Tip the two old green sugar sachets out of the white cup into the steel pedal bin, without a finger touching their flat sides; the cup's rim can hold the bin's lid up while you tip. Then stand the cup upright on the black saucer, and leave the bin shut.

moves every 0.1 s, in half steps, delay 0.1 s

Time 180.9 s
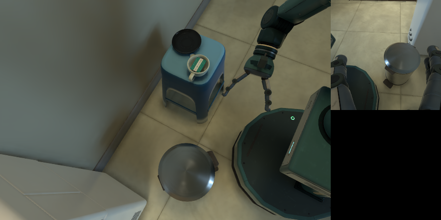C569 R539650308463543418409498540106t500437622i510562623m490562623e588579337

hold
R501504504500502500500
R501508512500504500500
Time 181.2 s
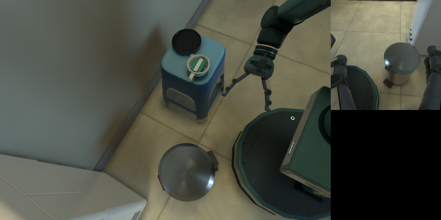C569 R539650308463543418409498540106t500437622i510562623m490562623e588579337

R498518525500510500500
R497528538498516501500
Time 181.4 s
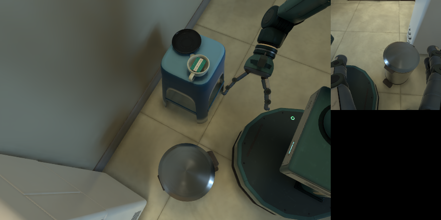C569 R539651310461543419409498542106t500437622i510562623m490562623e588579338

R497538550499522502500
R495546561499526502500
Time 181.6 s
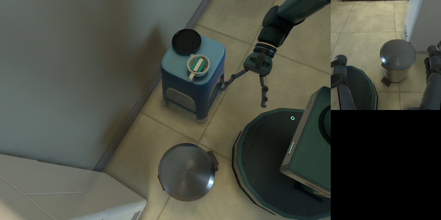C569 R538655315455542421413498549106t500437622i510562623m490562623e587581341

R495552569500530500500
R496554571500530500500
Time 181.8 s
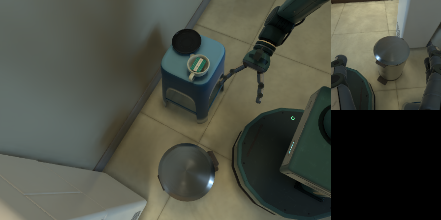C569 R537660322447541426418498557106t500437622i510562623m490562623e587584345

R496554571499530502500
R494552572499532502500
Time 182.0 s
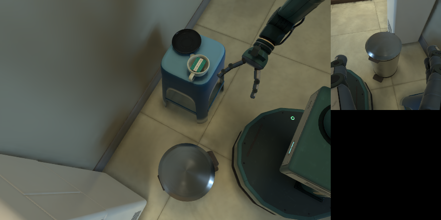C569 R537666330439541432425498566106t500437622i510562623m490562623e587589351

R494552572500532500500
R495554569500530500500
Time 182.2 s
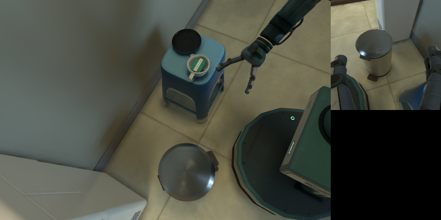C569 R536672338431540439433498574106t500437622i510562623m490562623e587594356

R495554569501530502500
R493554570499532502500
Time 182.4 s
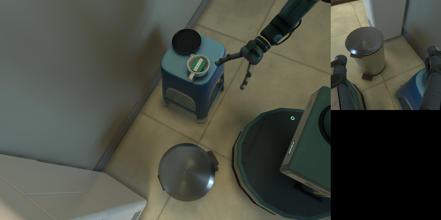C569 R535678346425539446441499581106t500437622i510562623m490562623e587599361

R494552572498532501500
R493552570500532500500
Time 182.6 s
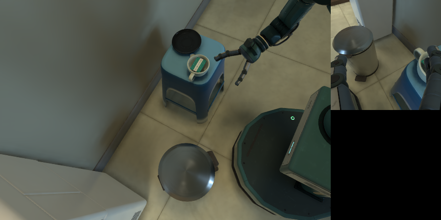C569 R534684354419538455451499587106t500437622i510562623m490562623e588605365

R493552570500532500500
R493552568500530500500
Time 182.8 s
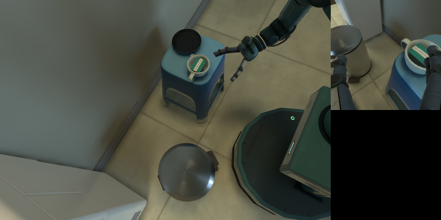C569 R533689362414538464461499592106t500437622i510562623m490562623e589611368

R494548564501528502500
R495540553501524502500
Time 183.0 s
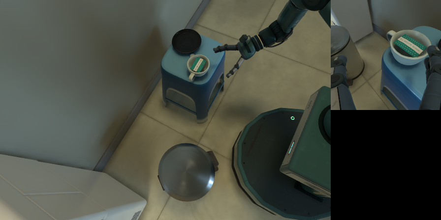C569 R532695369411537473471500596106t500437622i510562623m490562623e589617371

R497530538500518500500
R498520525500512500500
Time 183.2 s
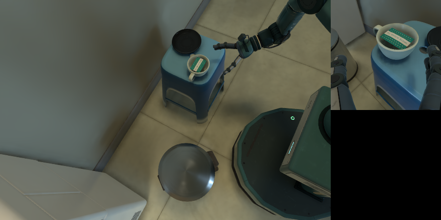C569 R532699375409536480479500598106t500437622i510562623m490562623e590622373

R497510513500508500500
R499502504
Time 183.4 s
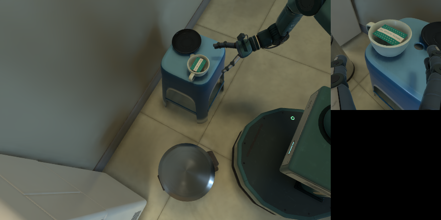C569 R531701378408536484483500599106t500437622i510562623m490562623e590625374

hold
hold
hold
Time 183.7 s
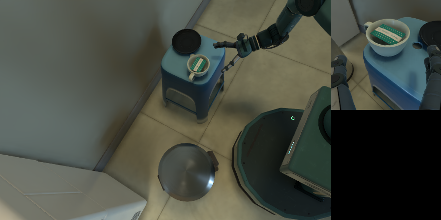C569 R532701378408536485483500599106t500437622i510562623m490562623e590625374

hold
R499498498
hold
R499498496
hold
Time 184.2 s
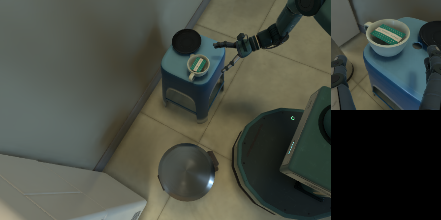C569 R531701378408536485483500599106t500437622i510562623m490562623e590625374

hold
hold
R489504499
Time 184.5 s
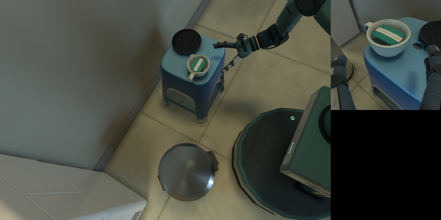C569 R531701377408536485483500599106t500437622i510562623m490562623e590624374

R477512498
R457522495
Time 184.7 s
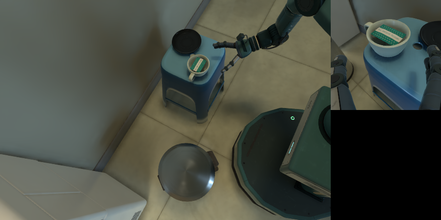C569 R531701377408536485483500599106t500437622i510562623m490562623e589625373

R442530492
R438532491
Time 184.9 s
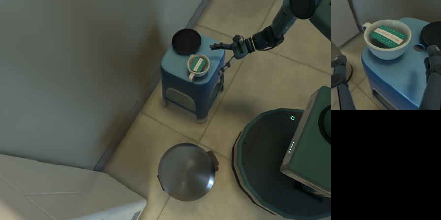C569 R526704377408536484483500599106t500437622i510562623m490562623e586627373

R440530493
R449524493e464528482
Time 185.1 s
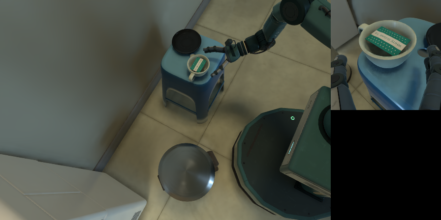C569 R520707376408536484483500599106t500437622i510562623m490562623e580631372

R457516493
R470510495
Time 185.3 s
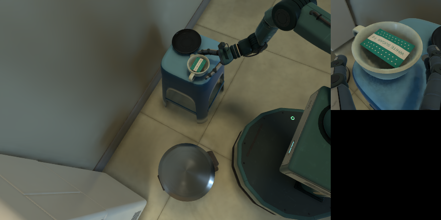C569 R514710375408536484483500599106t500437622i510562623m490562623e576635370

R481506497
R491502498
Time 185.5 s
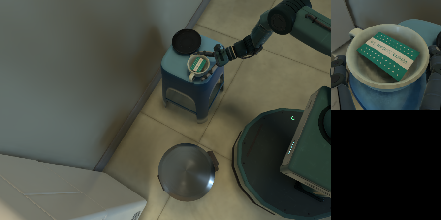C569 R510712375408536484483500599106t500437622i510562623m490562623e574637369

hold
hold
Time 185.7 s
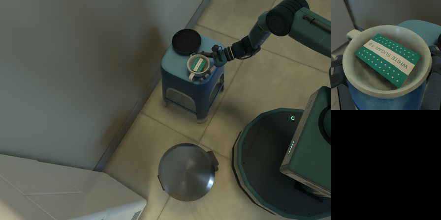C569 R509712375408536484483500599106t500437622i510562623m490562623e573637369

Rt500504500i500496500m500496500
Rt500505500i500495500m500495500
hold
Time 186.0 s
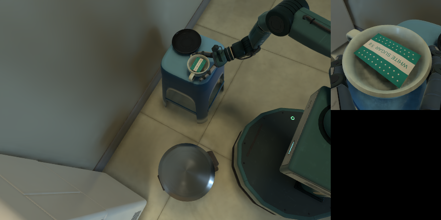C569 R509712375408536485483500599106t500439623i510560624m490560624e573637369

Rt500504500i500496500m500496500
Rt500504500i500496500m500496500
Ri500496500m500496500
Rt500503500i500496500m500496500
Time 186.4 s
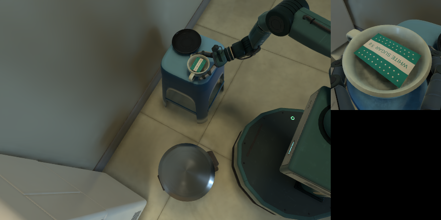C569 R509712375408536485483500599096t500444623i510554624m490554624e573637369

Rt500503500i500496500m500496500
Ri500496500m500496500
Rt500503500i500501500m500496500
Rt500503500m500496500
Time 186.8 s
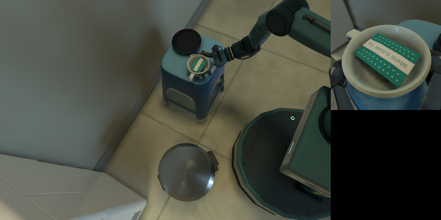C569 R509712375408536485483500599089t500447623i510551623m490550624e573637369

Rt500503500m500496500
Rt500503500m500501500
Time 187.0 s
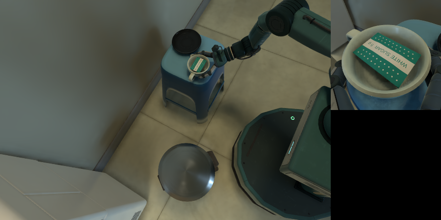C569 R509712375408536485483500599087t500450623i510553623m490548623e573637369

Rt500503500
Rt500504501i500496501m500495501
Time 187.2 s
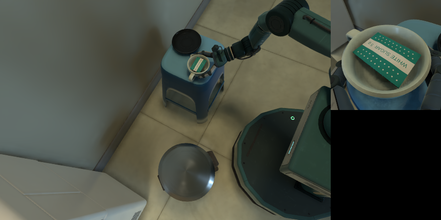C569 R509712375408536485483500599086t500451623i510553623m490549623e573637369

Rt500516501i500487502m500486501
Rt500527499i500478502m500477500
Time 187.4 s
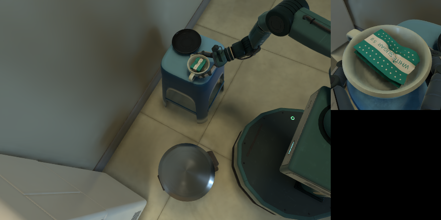C569 R509712375408536485483500599083t500452623i510551624m490548624e573637369

Rt500529497i500477501m500476499
R499496498t500529497m500476499
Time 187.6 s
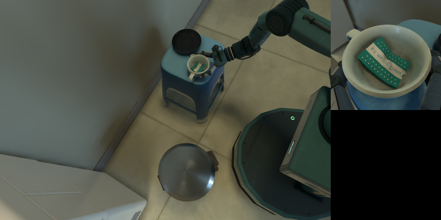C569 R509712375408536485483500599081t500453623i510550624m490547624e573637369

R501488498500498500500m500475499
R503478495499496498500
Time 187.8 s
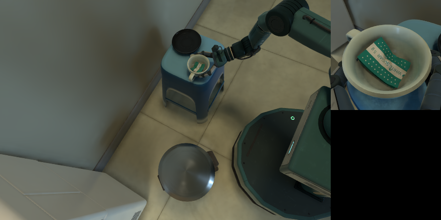C569 R509712375408537484483500599080t500454623i510550624m490547624e573637368

R508468482497492497500i500478501
R512464466497486497500
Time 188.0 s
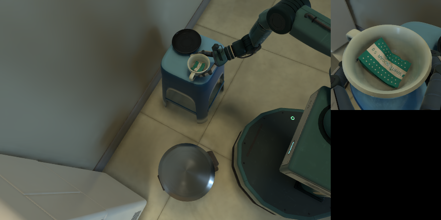C569 R510708373409538482481501598080t500454623i510550624m490547624e573633369

R520472443497478495500
R528482425494474491500
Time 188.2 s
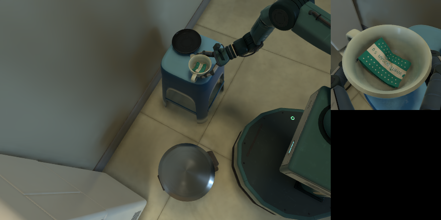C569 R512705367412539474473503596080t500454623i510550624m490547624e573628368

R532496409494472491500
R534510400494472491500
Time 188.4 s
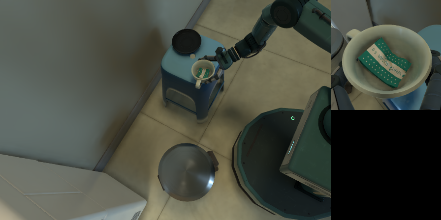C569 R514705361415541467467506594080t500454623i510550624m490547624e573627367

R536522398494470491500
R536528398494470491500
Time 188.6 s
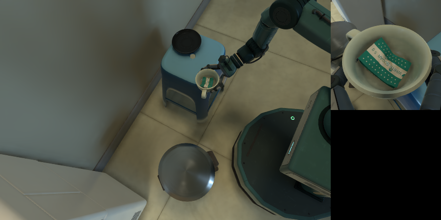C569 R518707350420543458457509590080t500454623i510550624m490547624e571626366

R536534400493470489500
R535538402493470489500
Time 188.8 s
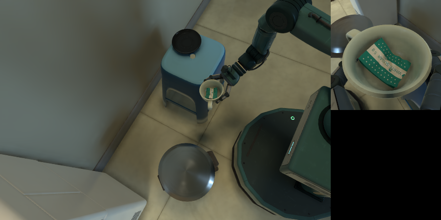C569 R523711336428545446446513583080t500454623i510550624m490547624e567628363

R533544405491470490500
R534548407494470491500
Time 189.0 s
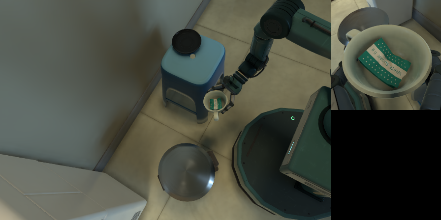C569 R526715328434546440440517578080t500454623i510550624m490547624e566630362

R532552409494470491500
R530556410494472491500e468554457
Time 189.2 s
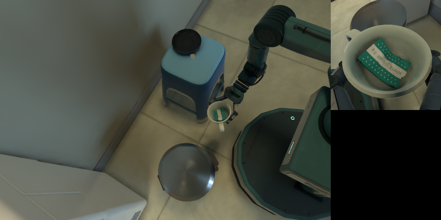C569 R530720318443546432432521571080t500454623i510550624m490547624e562635359

R529560414493472489500
R529564420493472489500
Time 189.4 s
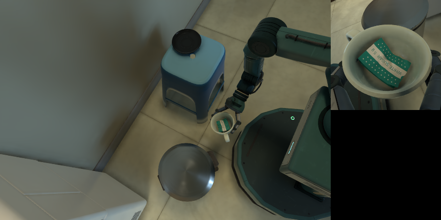C569 R533727308452546425426525563080t500454623i510550624m490547624e558642354

R524570434496474491500
R518572450496478493500
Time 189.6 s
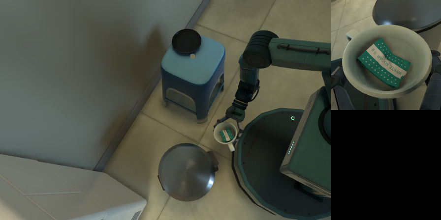C569 R536734300462545419421529554080t500454623i510550624m490547624e555649349

R512568468497482495500
R508558482497486497500
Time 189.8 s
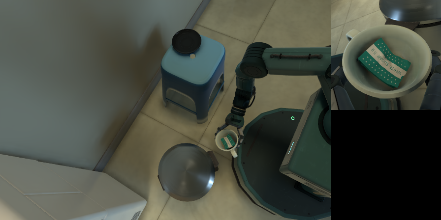C569 R538742295470545416418532547080t500454623i510550624m490547624e553657344

R504542493499492498500
R501528498501496498500
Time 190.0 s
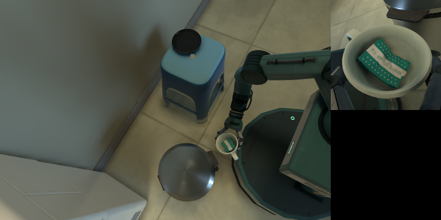C569 R539748294474544414416534542080t500454623i510550624m490547624e555664342

hold
R501502502
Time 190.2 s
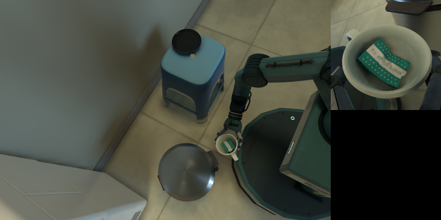C569 R539751293476545414416534542080t500454623i510550624m490547624e556668341

hold
hold
R500498500
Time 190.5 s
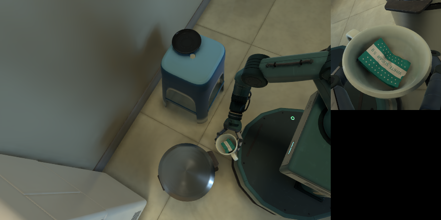C569 R539751294476545414416534542080t500454623i510550624m490547624e556668341

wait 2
R501500502
hold
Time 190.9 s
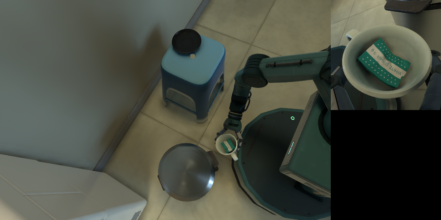C569 R539751294476545414416534542080t500454623i510550624m490547624e556668341

R500498500
hold
hold
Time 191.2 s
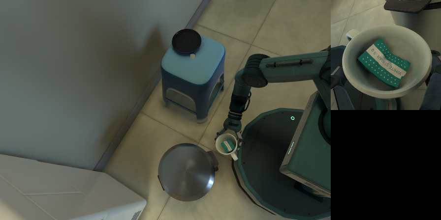C569 R539751294476545414416534542080t500454623i510550624m490547624e556668341

hold
hold
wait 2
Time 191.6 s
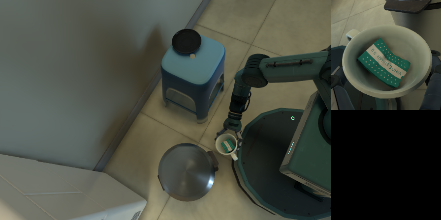C569 R539751294476545414416534542080t500454623i510550624m490547624e556668341

hold
R493502498
R486508495
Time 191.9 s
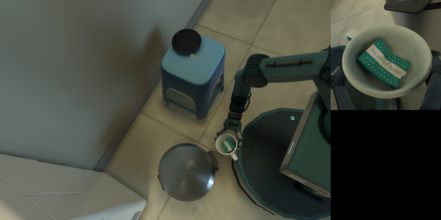C569 R538751294476545414416534542080t500454623i510550624m490547624e556668341

R479508491
R473504491
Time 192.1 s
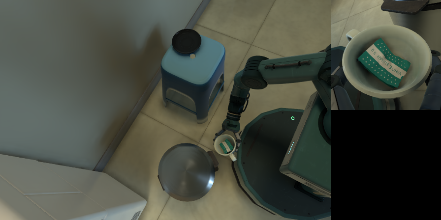C569 R537752293476545414416534542080t500454623i510550624m490547624e556669340

R475490490
R481474490497502503500
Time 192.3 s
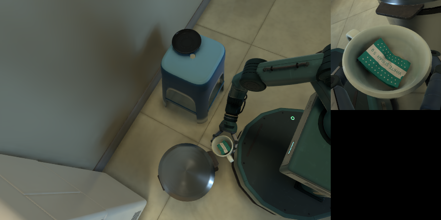C569 R533752292476545414416534542080t500454623i510550624m490547624e555670338

R485458489493506506500
R484450486488508511500
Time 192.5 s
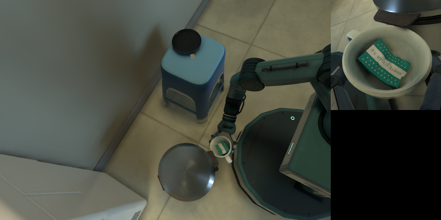C569 R532749291474543414416534542080t500454623i510550624m490547624e552668337

R478448479484510519500
R473450474483512523500
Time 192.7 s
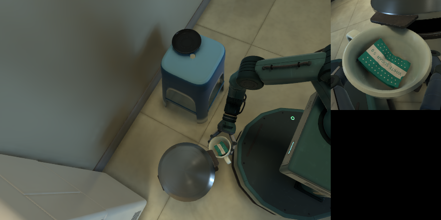C569 R530744289470538413416532543080t500454623i510550624m490547624e551665337

R467454469486512526500e495496474
R462460466490512532500
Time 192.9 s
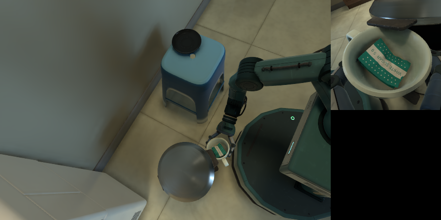C569 R526738286463530412415527546080t500454623i510550624m490547624e549664336

R459464463494512533500
R457468462498508532500
